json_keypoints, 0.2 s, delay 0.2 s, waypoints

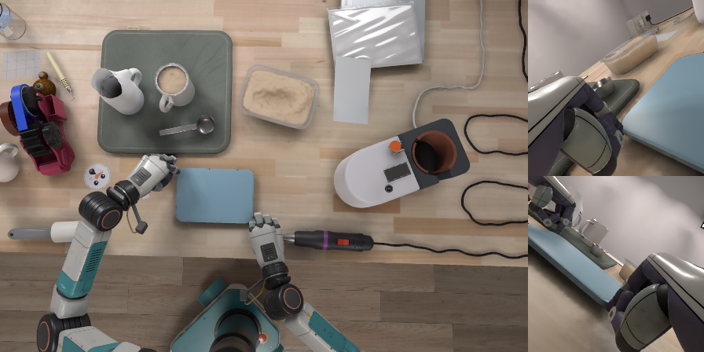R 382 280 914, 23 54 -81, 42 70 58, 0, tips 21 45 80, 18 48 119, 6 38 90, -9 32 78, -20 32 71. L 323 512 916, 39 -13 -91, -91 -20 -36, 0, tips 21 -45 80, 18 -49 119, 6 -37 89, -9 -31 78, -20 -32 71. Camera 407 261 1957, 7 8 -99, 73 -69 0
{"right": {"points": [353.9, 215.7, 1011.8, 377.4, 273.1, 908.6, 385.8, 287.0, 920.2], "thumb": [21.2, 45.0, 79.8], "index": [18.0, 47.9, 118.6], "middle": [6.0, 37.9, 89.7], "ring": [-9.0, 31.5, 78.1], "little": [-19.6, 32.3, 70.7]}, "left": {"points": [275.7, 527.5, 1025.5, 313.8, 509.5, 912.6, 332.0, 513.5, 919.9], "thumb": [21.4, -45.1, 79.7], "index": [17.8, -49.3, 119.0], "middle": [5.8, -37.3, 89.0], "ring": [-8.7, -31.5, 78.0], "little": [-19.5, -32.5, 70.8]}}

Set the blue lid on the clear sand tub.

{"right": {"points": [353.3, 216.4, 1028.2, 376.6, 274.7, 925.4, 384.9, 288.5, 937.1], "thumb": [20.5, 45.0, 79.7], "index": [16.0, 56.2, 120.7], "middle": [6.5, 36.2, 86.7], "ring": [-8.8, 31.6, 78.3], "little": [-18.6, 32.4, 71.1]}, "left": {"points": [275.9, 525.2, 1041.1, 314.8, 506.0, 928.8, 332.9, 510.2, 936.1], "thumb": [20.9, -45.1, 80.0], "index": [17.8, -47.3, 118.0], "middle": [6.0, -36.6, 87.2], "ring": [-8.7, -31.2, 77.4], "little": [-19.4, -32.4, 70.7]}}
